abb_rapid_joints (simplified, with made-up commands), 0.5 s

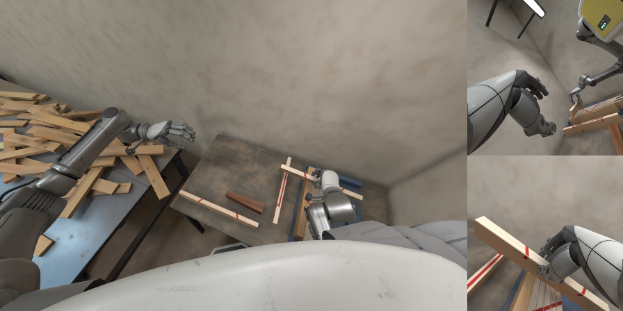R joints -31 7 2 126 -19 -41 40, 381 -442 157, 39 -13 -91, 77 -50 40, 14, tips 16 34 134, 27 64 136, 6 64 135, -12 64 131. L joints 38 44 -34 85 145 -73 -81, 557 100 323, -21 -77 -60, 10 60 -80, 63, tips 12 -11 134, 25 -90 135, 6 -90 136, -11 -90 131. Torso joints 923. Base. Head -10 54. Camera 125 -13 804, 57 -10 -81, -18 -98 0
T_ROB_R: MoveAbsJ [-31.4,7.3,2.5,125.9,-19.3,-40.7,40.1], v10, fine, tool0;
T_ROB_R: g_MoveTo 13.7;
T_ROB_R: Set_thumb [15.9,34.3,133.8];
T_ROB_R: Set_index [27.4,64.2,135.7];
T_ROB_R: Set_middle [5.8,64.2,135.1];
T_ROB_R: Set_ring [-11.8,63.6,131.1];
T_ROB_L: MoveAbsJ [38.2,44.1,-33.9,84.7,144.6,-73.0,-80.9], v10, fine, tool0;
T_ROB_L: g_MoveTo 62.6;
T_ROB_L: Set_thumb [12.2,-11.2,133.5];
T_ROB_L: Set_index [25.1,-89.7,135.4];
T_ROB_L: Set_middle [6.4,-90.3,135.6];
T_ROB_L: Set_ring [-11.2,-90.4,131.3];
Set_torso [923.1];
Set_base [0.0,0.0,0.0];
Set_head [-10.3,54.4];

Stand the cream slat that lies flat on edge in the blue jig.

T_ROB_R: MoveAbsJ [-23.9,11.8,2.5,126.0,-27.2,-83.3,72.3], v200, fine, tool0;
T_ROB_R: g_MoveTo 0.0;
T_ROB_R: Set_thumb [16.0,73.7,114.7];
T_ROB_R: Set_index [21.7,41.9,125.4];
T_ROB_R: Set_middle [5.5,53.9,129.8];
T_ROB_R: Set_ring [-11.3,56.2,128.4];
T_ROB_L: MoveAbsJ [38.2,44.2,-33.8,84.8,144.6,-73.0,-80.9], v10, fine, tool0;
T_ROB_L: g_MoveTo 62.1;
T_ROB_L: Set_thumb [12.1,-11.5,133.5];
T_ROB_L: Set_index [24.6,-89.8,135.4];
T_ROB_L: Set_middle [6.1,-90.7,135.6];
T_ROB_L: Set_ring [-11.7,-90.6,131.2];
